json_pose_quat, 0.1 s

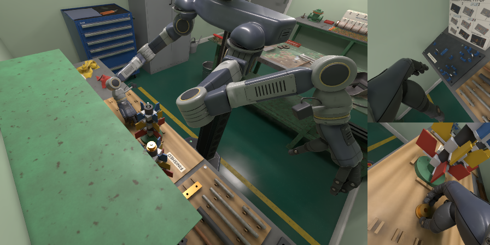R 458 -98 37, 0 0 -100, -21 98 0, 32, tips 15 22 124, 24 69 126, 6 70 125, -10 41 66, -22 39 60. L 179 620 423, 0 0 -100, 2 -100 0, 96, tips 15 12 123, 21 -106 124, 4 -106 125, -13 -107 122, -28 -104 102. Base. Camera 584 617 791, -38 -56 -74, -87 50 7
{"right": {"position": [0.458, -0.098, 0.037], "rotation": [0.002, 0.108, -0.994, -0.001], "gripper": 0.032, "thumb": [0.015, 0.022, 0.124], "index": [0.024, 0.069, 0.126], "middle": [0.006, 0.070, 0.125], "ring": [-0.010, 0.041, 0.066], "little": [-0.022, 0.039, 0.060]}, "left": {"position": [0.179, 0.620, 0.423], "rotation": [0.001, 1.000, 0.010, -0.002], "gripper": 0.096, "thumb": [0.015, 0.012, 0.123], "index": [0.021, -0.106, 0.124], "middle": [0.004, -0.106, 0.125], "ring": [-0.013, -0.107, 0.122], "little": [-0.028, -0.104, 0.102]}, "base": [0.000, 0.000, 0.000]}

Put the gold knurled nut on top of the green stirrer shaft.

{"right": {"position": [0.459, -0.097, 0.031], "rotation": [0.001, 0.108, -0.994, -0.001], "gripper": 0.025, "thumb": [0.015, 0.026, 0.124], "index": [0.024, 0.063, 0.126], "middle": [0.006, 0.066, 0.125], "little": [-0.021, 0.039, 0.060]}}
